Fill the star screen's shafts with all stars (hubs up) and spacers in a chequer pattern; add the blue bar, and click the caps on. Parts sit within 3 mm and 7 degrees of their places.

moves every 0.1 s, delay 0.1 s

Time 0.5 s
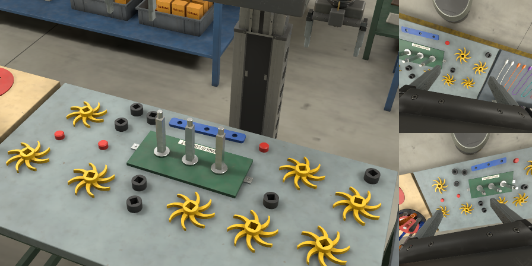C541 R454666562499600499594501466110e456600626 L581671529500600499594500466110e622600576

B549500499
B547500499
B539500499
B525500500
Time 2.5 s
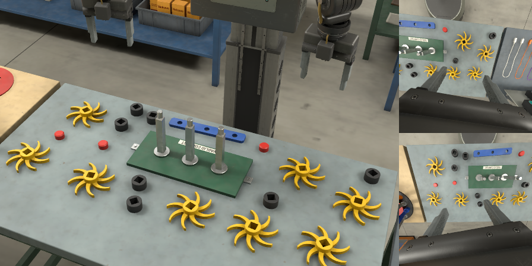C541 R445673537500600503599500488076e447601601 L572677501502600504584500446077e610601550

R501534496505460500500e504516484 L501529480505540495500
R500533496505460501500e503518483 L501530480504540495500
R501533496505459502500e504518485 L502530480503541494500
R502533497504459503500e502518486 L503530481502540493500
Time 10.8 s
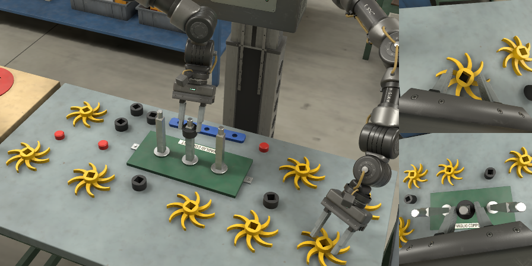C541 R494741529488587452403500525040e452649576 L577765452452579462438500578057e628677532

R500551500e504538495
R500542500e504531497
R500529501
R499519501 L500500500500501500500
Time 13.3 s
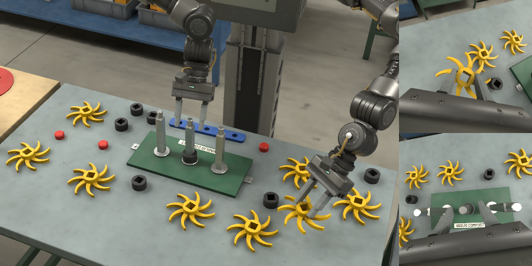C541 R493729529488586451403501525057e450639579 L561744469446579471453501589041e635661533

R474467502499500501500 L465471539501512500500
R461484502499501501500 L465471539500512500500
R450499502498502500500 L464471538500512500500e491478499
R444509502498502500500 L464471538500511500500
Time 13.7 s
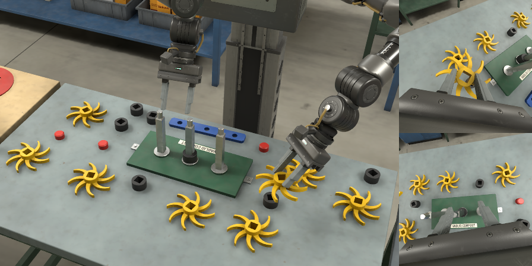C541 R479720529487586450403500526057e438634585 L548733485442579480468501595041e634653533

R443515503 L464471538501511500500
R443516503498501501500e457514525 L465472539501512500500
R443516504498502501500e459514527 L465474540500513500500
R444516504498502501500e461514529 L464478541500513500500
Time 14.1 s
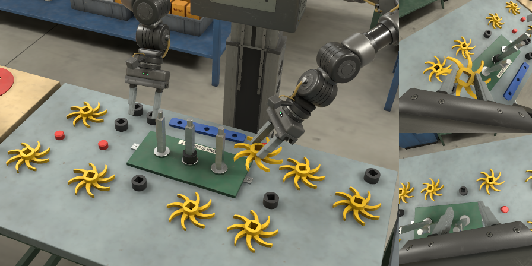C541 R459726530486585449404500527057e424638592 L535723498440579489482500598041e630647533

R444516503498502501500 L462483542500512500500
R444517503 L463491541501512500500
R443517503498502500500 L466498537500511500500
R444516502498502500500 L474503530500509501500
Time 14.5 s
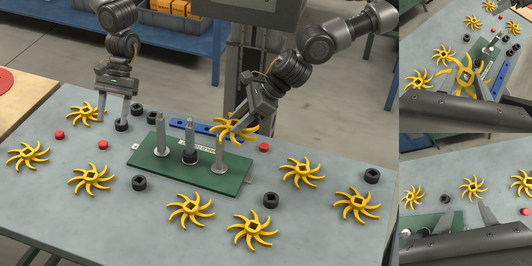C541 R434733531484583447405500530057e406647607 L518718516439579500500500600041e618642531

R445516503498502501500 L483505520500506501500
R445515503498501501500e479514528 L491504511500504501500e490499499
R445516503498501501500e482513526 Le494498500
R445515503498502501500e485514524
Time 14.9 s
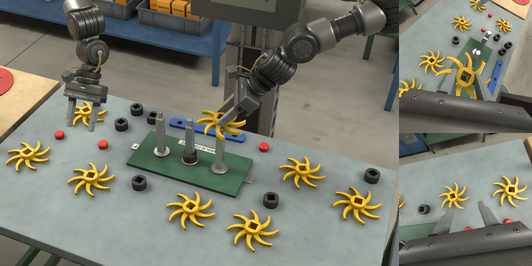C541 R414739531482582446405500532057e399652615 L513720521438579504507500600041e614642530

R445516504498502501500e487516522
R444516503497502501500e490513517
R445517503e492515513
R448515502498501501500e495514512
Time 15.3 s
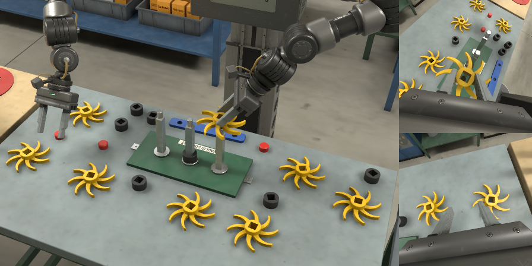C541 R392745532480580444406500534057e393658624 L513720521438579504507500600041e614642530

R453515503498501501500e495519509 Le501502500
R463514502e497519507
R476511502499501500500
R488508502
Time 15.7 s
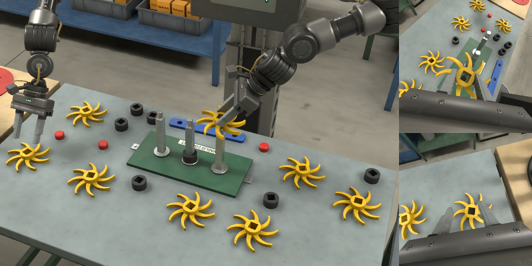C541 R373752533479579443406500535057e392666627 L513720521438579504507500600041e614643530

hold
hold
hold
hold
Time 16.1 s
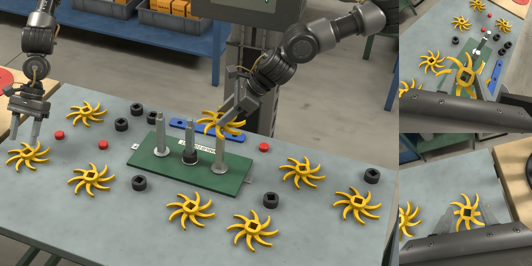C541 R372753533478579442406500535057e391666627 L514719521438579504507500600041e614642530

hold
R501506500 L500507500
R502513500 L501515500
R503523501 L501523500
R502527501 L500527500
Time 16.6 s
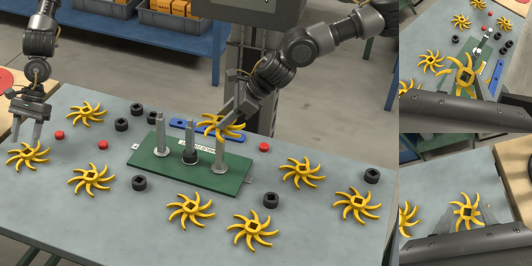C541 R373756533478579442406500535057e392668627 L514723521438579504507501600041e614644530

R501524501 L500535500e494520495
R501516501 L500542500
R501508501 L501550501
L501555501
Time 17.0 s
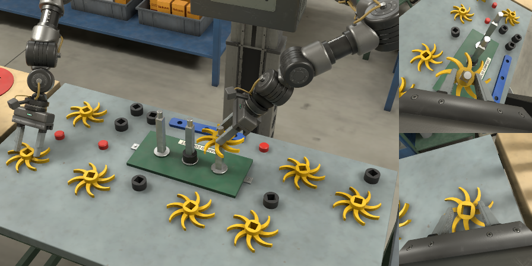C541 R373764533479579442406500535057e393673625 L514738521438579504507500600041e612652528

L500550500
L500541500
L500528500
L501518501
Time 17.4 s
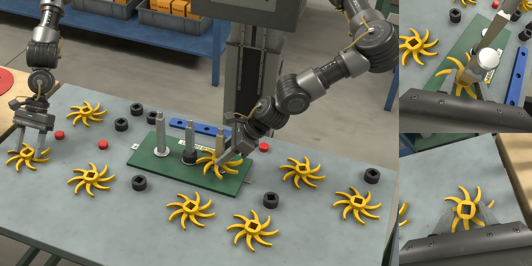C541 R373765533478579442406500535057e393673625 L514758521438579504507500600041e609669527

R500499500
L500502500
L500501500500500499500
hold
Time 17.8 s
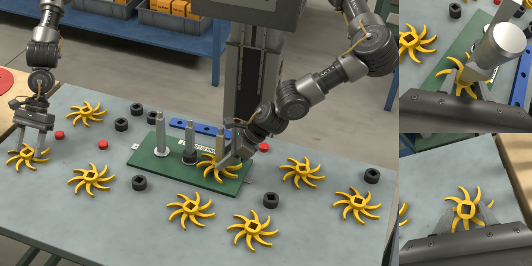C541 R373765533478579442406500535057e393673625 L514760521438579504507500600041e608670527

hold
R500500500500501500460 L500501500500500500516
R500500500500501500460
R500500500500500500460
R500500500500500500460 L500500500
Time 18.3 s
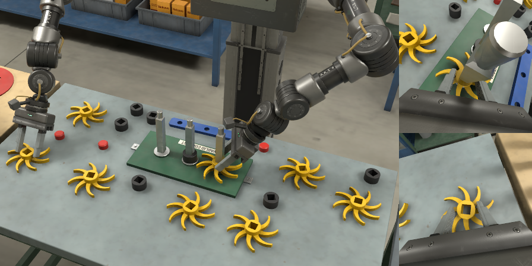C541 R373765533478579443407500536044e393673625 L514760521438579504507500600052e608670527

R500500500500500500490
R500500500500500500490
R502496500500500500490 L504497500
R504488500 L510492499
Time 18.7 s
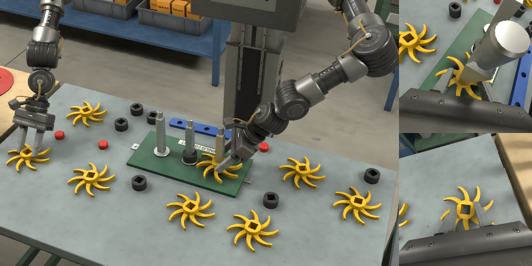C541 R374765533478579443407500536040e393673625 L514760521438579504507500600057e609670527

R513476500500499500500 L521484496500500499500e519483501
R528467501500497500500 L534476493e530476502
R542464501500496500500 L541476484500498498500
R549466502500496500500 L541485471500497496500
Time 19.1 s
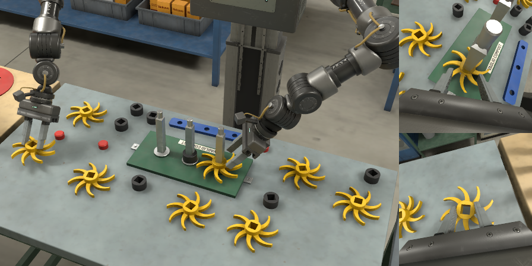C541 R383753534480579442406500533040e391666628 L526752518440580503506500600057e619662528

R553469501500496500500 L539495459500496495500
R553472500500496500500 L536500453500495494500
R553473500500495500500 L534501454500495494500e507498502
R555472501500495500500 L531502459500495494500e504502501
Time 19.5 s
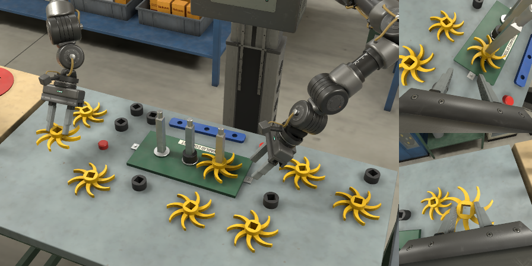C541 R404741535483578440404500528040e392659627 L541751501446584500500500600057e625659530

R555471501501495500500 L525504469500496495500
R555471501501496500500e513476479 L517505480500497497500
R554471500500496499500e515476477 L508504489
R554472501500496500500e518475475 L503503495
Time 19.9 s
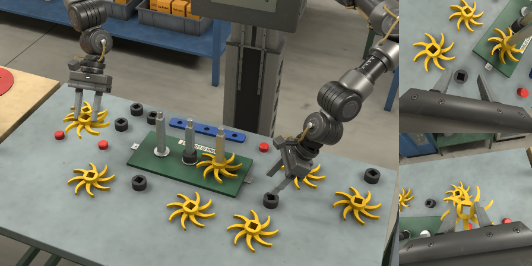C541 R426730535486579440402500522041e396650620 L548753492450586498495499600057e625661530

R554473501500495500500e521476473 L501501499499500499500
R556474501500495500500e526474470
R556479502501496500500
R559484502501496500500
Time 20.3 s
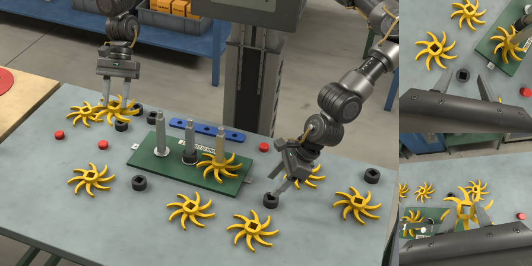C541 R448720536490579439401500516041e406641609 L548753491450587498495500600057e625661530

R557491501500495500500
R553498501500495500500
R542503501500496500500e531493474
R529505501
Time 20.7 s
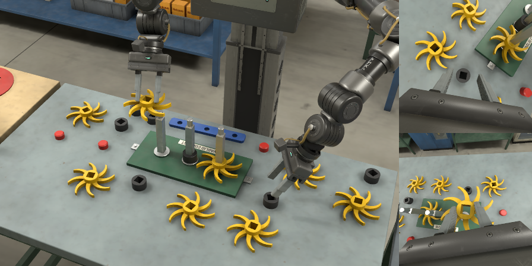C541 R469718537494579439400500510041e420636596 L549753491450587497495500600057e625660530

R515504501
R506502501
hold
hold
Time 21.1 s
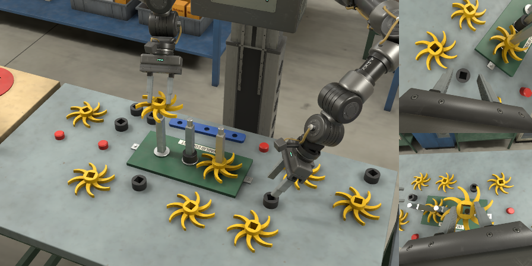C541 R473719537494579439400500509041e424636593 L549753491450587497495500600057e625660530

hold
hold
R500507500500499500500 L500506499
R500515500 L499513499
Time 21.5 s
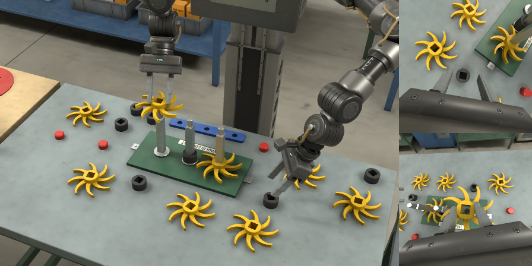C541 R473719537494579439400500509040e424636593 L549753491450587497495500600057e625660530

R500523500 L499523499
R500528500 L499528499
R500535500 L500524500
R500542501 L500516500
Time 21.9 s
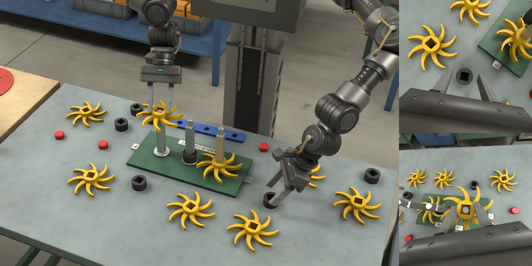C541 R473731537495579439400500508041e423646591 L548763491450587498495500600057e622667529

R499550500e498542494 L500507500
R499555500e497545497
R499551500e496542499
R499542500e497536502
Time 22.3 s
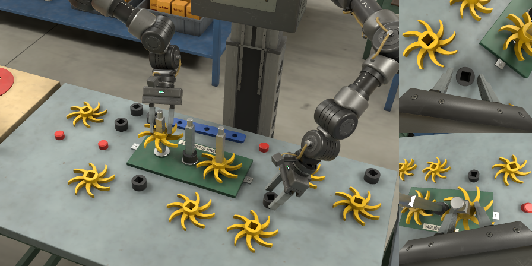C541 R473751537495579439400500508040e423663589 L548765491450587497495500600057e621669529

R500529500e499524502
R499518500
R499508500
hold
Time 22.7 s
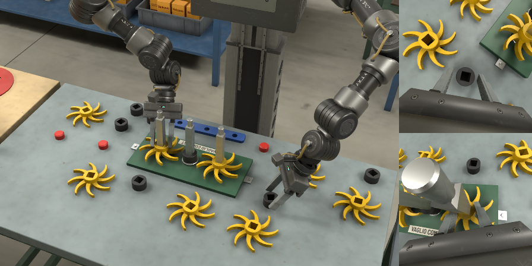C541 R473760537495579438400500508040e422670590 L548765491450587497495500600057e621669529

hold
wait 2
R500502500500500500517 L499500500501500500460
L499500500501500500460
L500500500500500500460
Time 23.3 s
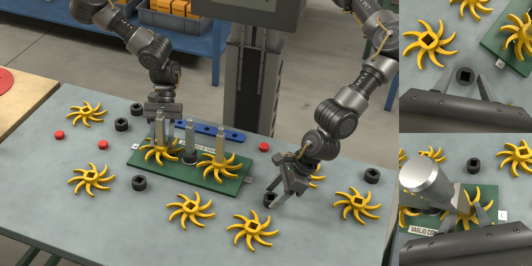C541 R473760537495579438400500508047e422670590 L548765491450587498495500600057e621669529

R498501500 L500501500500500500460
L500500500500500500460
hold
R498500501 L499499500
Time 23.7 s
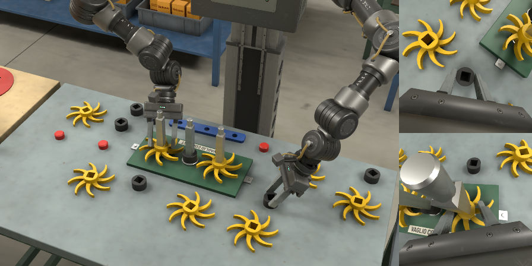C541 R473760537495578438400500508057e422670590 L548765491450587498495500600040e621669529

R497495504501498500500 L498493500
R495489511501496500500 L496483502500501500500
R489485525502490499500 L491469508500503500500
R484487540503484500500 L484459515500506500500
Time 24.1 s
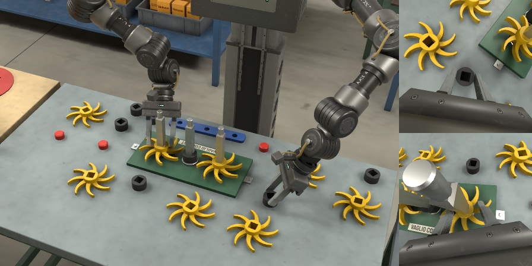C541 R472758539496579439400500506057e420668591 L548762491450587498496500600040e622667529

R479490549504481500500 L478454521500508500500
R478493551504480500500 L473454524500509500500
R478495550504480500500 L472455525500510500500e490467501
R479495549504479500500 L473456525500510500500
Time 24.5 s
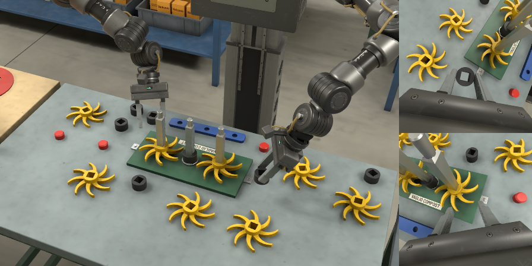C541 R464754556510582443402499482057e402665610 L540745498450587503505500600040e621656529

R479495549503479501500 L473457526501510500500
R479496549503480501500 L472457526501510500500
R481498546503482501500 L471460527500510500500
R483499540503484501500 L471465526500511500500
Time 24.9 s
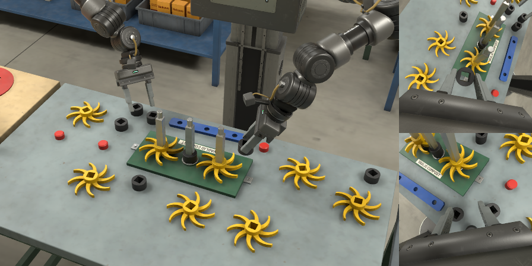C541 R454752578525585453412500453057e386665642 L527726509451587510521500598040e613641530

R488502529502488501500 L472478526500510500500
R492504518502492501500 L475491523501509500500
L481501517500507500500
L488505511500505501500
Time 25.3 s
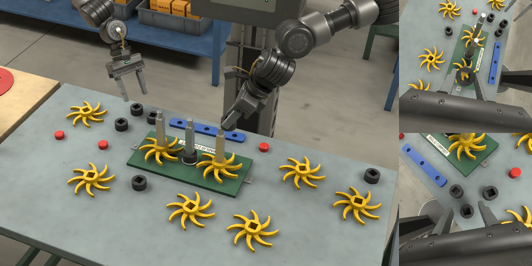C541 R450753588530586459419500441057e384665652 L517718519453587516532500595040e607638530

L494504506
R501500500
hold
hold
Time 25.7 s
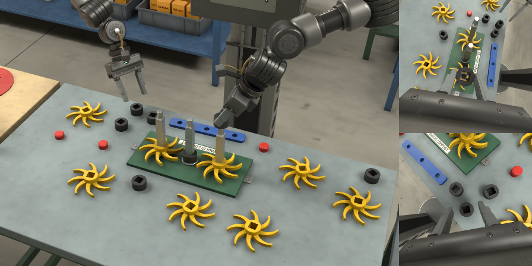C541 R449753589530587460420500440057e384665652 L514719521453586518536500593040e604638530

hold
R500506501 L500507499
R501513501 L500513500
R501522502 L500520500
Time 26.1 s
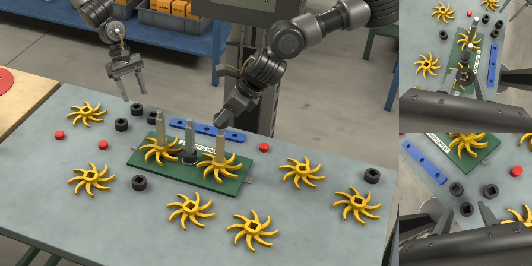C541 R449754589530587460420500440057e384667652 L514721521453586518536500593040e603640530

R501527501 L500524500
R500524501 L501529500
R500516501 L500533500e494519496
R500508501 L500541500e491523496
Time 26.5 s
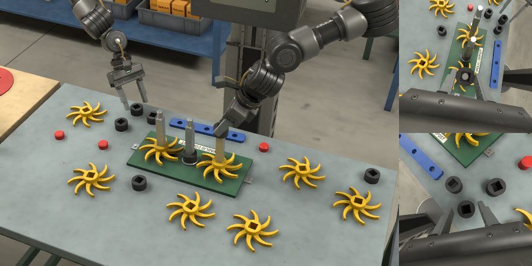C541 R450764589530587460420500440057e385672650 L514731521453586518536500593040e602647528

L501546501
L501544501500500500500
L500535500
L500524500
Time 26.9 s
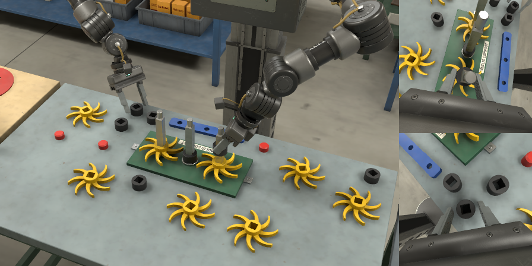C541 R450765589530587460420500440057e385672650 L514748521453586519536500593040e599658527

R500499500 L500515500
hold
L501502500
hold
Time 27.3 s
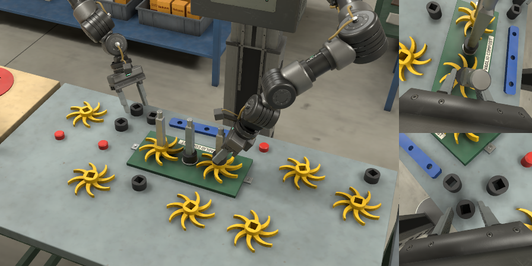C541 R450765589530587460420500440057e385672650 L514753521453586518536500593040e598660527

hold
R500500500500500500460 L501502501500500499517
R500500500500500500460
R500500500500500500460
R500500500500500500460 L500501500
